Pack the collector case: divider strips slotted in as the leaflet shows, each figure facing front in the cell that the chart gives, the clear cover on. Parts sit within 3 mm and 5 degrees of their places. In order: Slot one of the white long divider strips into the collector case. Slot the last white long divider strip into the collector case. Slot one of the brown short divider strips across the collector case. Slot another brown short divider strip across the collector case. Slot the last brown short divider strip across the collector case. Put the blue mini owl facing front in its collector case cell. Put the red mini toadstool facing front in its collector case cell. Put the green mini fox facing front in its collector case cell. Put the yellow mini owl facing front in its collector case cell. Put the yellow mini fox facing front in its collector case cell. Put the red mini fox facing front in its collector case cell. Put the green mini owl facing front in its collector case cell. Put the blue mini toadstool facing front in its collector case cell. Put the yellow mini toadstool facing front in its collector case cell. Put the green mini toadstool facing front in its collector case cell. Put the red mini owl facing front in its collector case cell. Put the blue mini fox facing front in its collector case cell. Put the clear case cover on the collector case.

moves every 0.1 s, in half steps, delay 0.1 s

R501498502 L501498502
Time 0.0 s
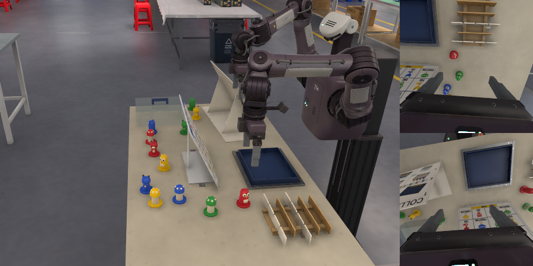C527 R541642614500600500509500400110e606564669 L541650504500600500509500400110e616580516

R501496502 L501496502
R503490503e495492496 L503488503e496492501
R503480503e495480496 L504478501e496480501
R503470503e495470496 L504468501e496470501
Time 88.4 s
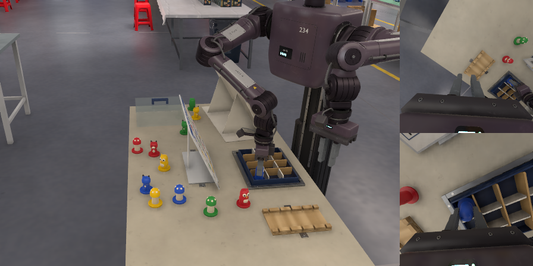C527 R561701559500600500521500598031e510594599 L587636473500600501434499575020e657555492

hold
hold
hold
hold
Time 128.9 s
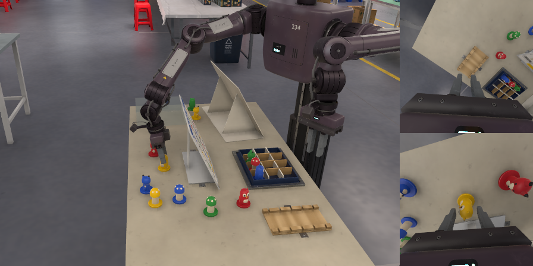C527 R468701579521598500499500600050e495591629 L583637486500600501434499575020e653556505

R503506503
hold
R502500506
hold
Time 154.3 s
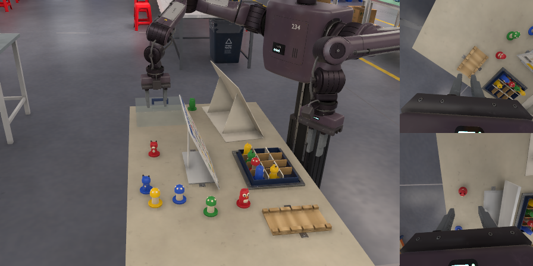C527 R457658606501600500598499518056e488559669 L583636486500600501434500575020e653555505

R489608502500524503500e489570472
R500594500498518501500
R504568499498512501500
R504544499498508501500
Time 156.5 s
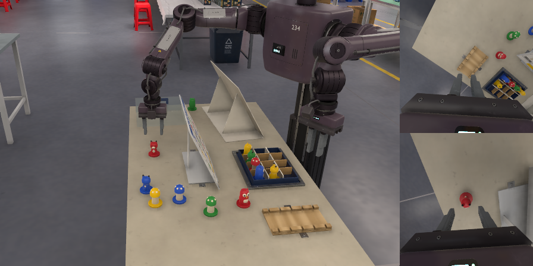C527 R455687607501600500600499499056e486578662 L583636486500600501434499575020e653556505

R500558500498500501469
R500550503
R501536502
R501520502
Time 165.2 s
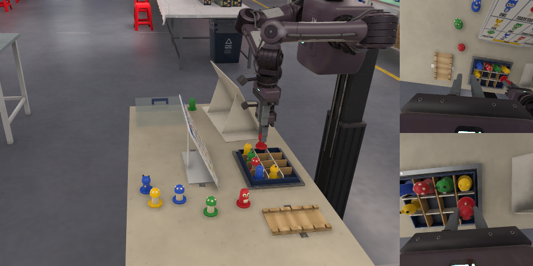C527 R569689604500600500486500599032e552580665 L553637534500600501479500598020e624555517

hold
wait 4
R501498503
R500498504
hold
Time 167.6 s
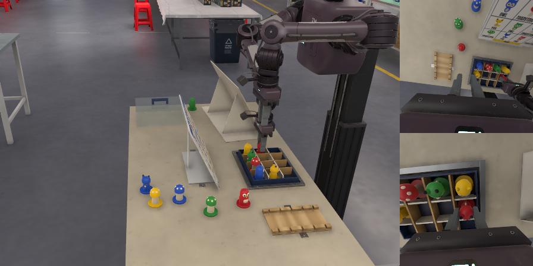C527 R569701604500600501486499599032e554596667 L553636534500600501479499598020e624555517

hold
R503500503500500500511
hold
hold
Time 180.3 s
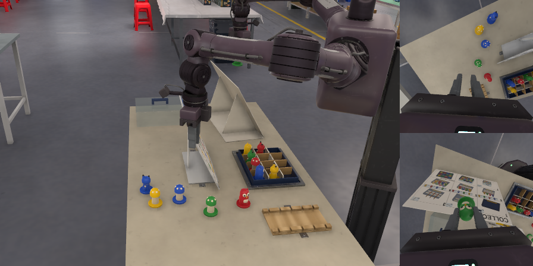C527 R547627692500600500552500415032e617549668 L497636494500600500532500595020e548555442

R503498493
R506500489
R509506474500502500500
R514510455500504500500
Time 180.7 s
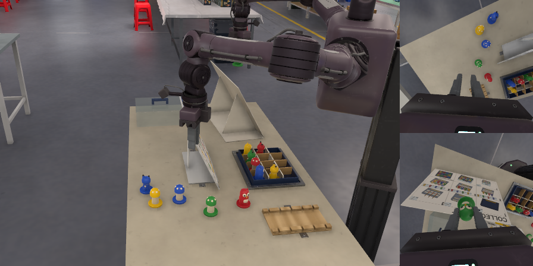C527 R547627690500600500552500415032e618549668 L497636493501600500532499595020e548555442

R517514430500506500500e521502506
R524520408500508500500e523494504
R526524389500508500500e519496503
R527526381498510500500
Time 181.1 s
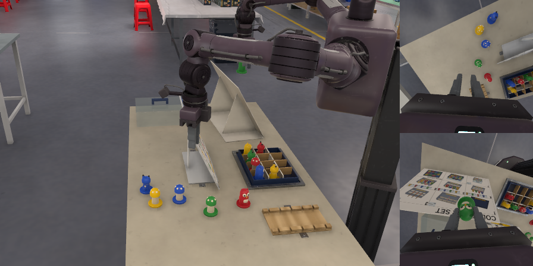C527 R551631673500600501548501412032e624550670 L497636493500600500532500595020e548555442

R529528381498510500500
R529528381498510500500
R529528381498510500500
R528528379498510498500e464494491
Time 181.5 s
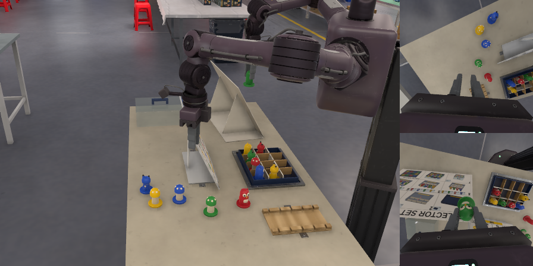C527 R557637646500600500541501409032e625552671 L497636493501600500532500595020e548555442

R528528379500510498500e448490485
R528528379500510500500e437494479
R528530379498510500500e428496473
R529532381498510500500
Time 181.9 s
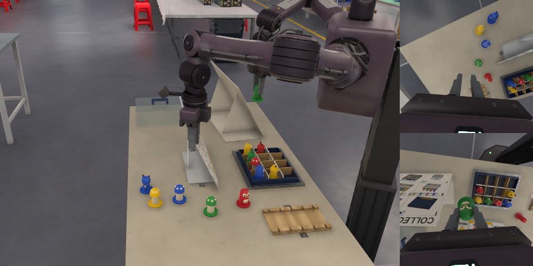C527 R563644619500600501534501406032e615550668 L497636493500600500532500595020e548555442

R527538383498510500500
R526546387498510500500
R524558398500512500500
R524572410500512500500
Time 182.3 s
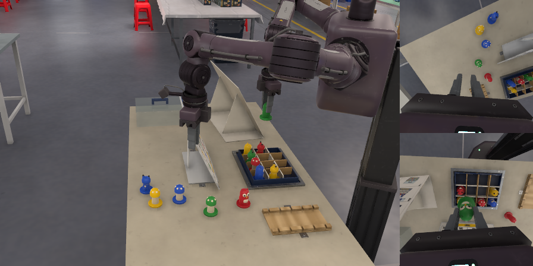C527 R569654594500600501526501403032e595552658 L497636493500600500532500595020e548555442

R519588425498512500500
R516598442498512500500
R513598461498510502500
R508590478500508502500
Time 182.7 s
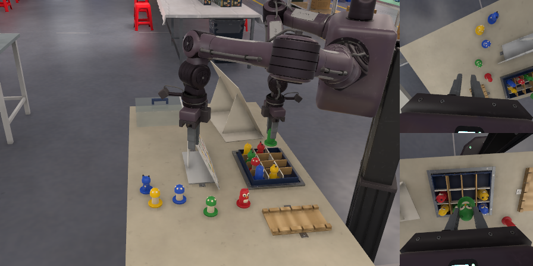C527 R572674578501600500517500402032e577567643 L497637493501600500532499595020e548555442

R506570489500506500500e489562486
R505548495498504500500e504556501
R502528500e509544506
R502510502e507524505
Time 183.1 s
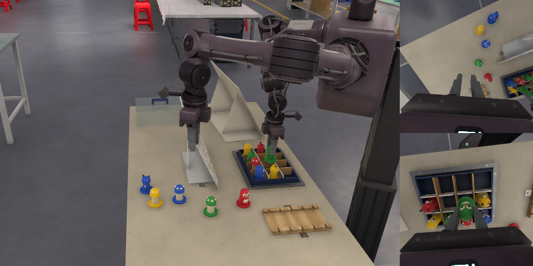C527 R573688575501600500513500401032e574582639 L497637493501600500532499595020e548555442

Re505510503
R502498502
hold
hold
hold
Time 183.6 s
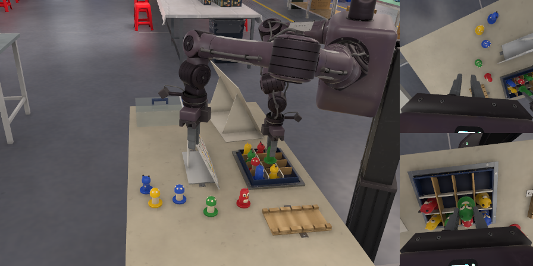C527 R573689575500600500513500401032e575585640 L497637493501600500532499595020e548555442

hold
R503500504
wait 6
R504502501
R502506502
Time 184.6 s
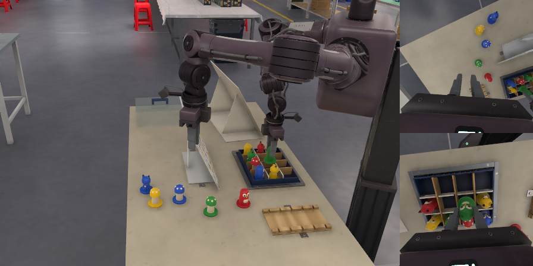C527 R573689576500600500513500401032e575585641 L497637493501600500532499595020e548555442

R502516502
R502526502e506528501
R500532502500500502500e513544504
R502534502
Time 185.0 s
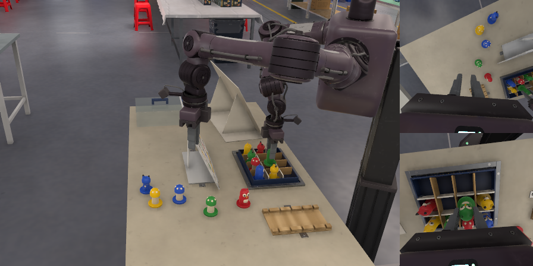C527 R573693576500600500513500401032e576588641 L497636493501600500532499595020e548555442

R502532502
R502526500
R504518499
R502510502
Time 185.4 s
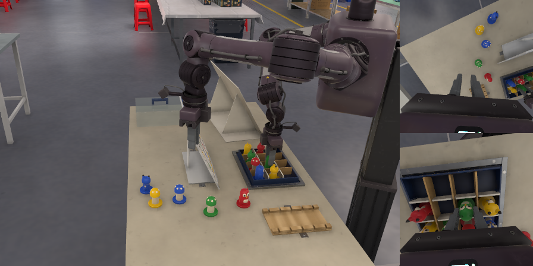C527 R573700576500600500513500401032e577595640 L497636493500600500532499595020e548555442

hold
hold
R502498502
hold
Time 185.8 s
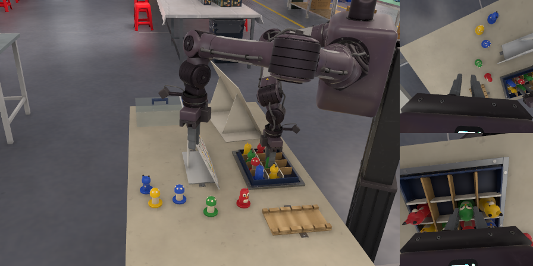C527 R573701576500600500513500401032e577595640 L497636493500600500532499595020e548555442

hold
hold
R502500500500500500511
hold
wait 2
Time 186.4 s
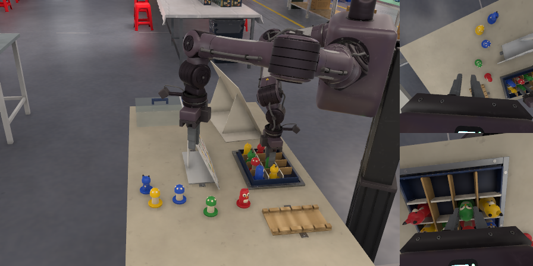C527 R573701576500600500513500401032e577595640 L497636493500600500532499595020e548555442

hold
hold
R504498501 L502498502
R502494502 L501500504500498500500
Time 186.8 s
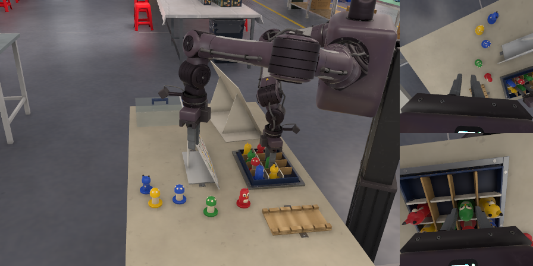C527 R573701576500600500513500401043e577596640 L497637493501600500532499595020e548555442

R501484504 L493506507500492500500
R503470504 L480514514502480500500
R501452508500498500500 L464526523504468499500
R501432516500492500500 L447540532506452497500
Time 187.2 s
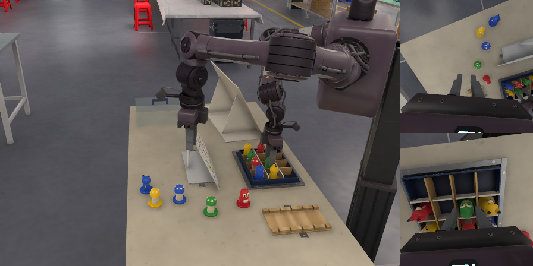C527 R573698576500600500513500401043e577594641 L494638495501600501525499597020e546555444

R500420533500486500500e513438536 L439550544507438497500
R498418557500480500500e532430553 L444556557507430497500
R498422578500476500500e555430567 L461560566507424495500e451542556
R498428596500474500500e575434574 L489564573507420493500
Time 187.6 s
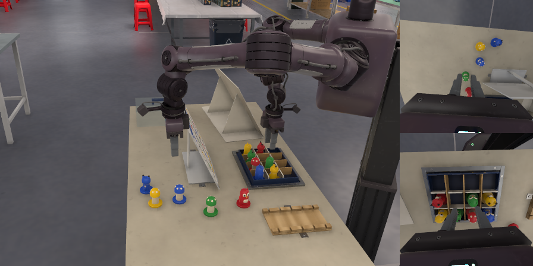C527 R572681583500600500523500403043e581581650 L481650504503600507480494598020e536557456

R498434608500472500500 L511568571508420490500
R497434613500470500500 L524576565508420488500
R497436613502472500500 L528584550506424489500
R495436613502472500500 L522584532506432489500
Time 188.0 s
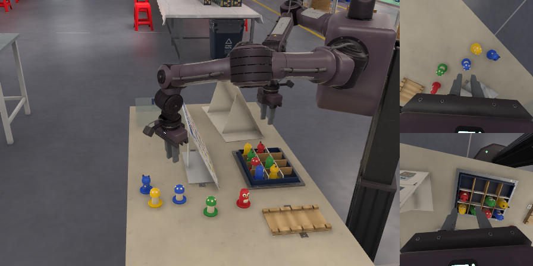C527 R571666606499600499544500410043e603568667 L481666519504599514427494568020e529568463

R495436613500472498500e598470524 L513576516504444489500
R493436613500472498500e586468514 L507558505502460491500
R493434613502472500500e571480507 L504538501503474495530
R495436613502470500500e558484504 L502518500
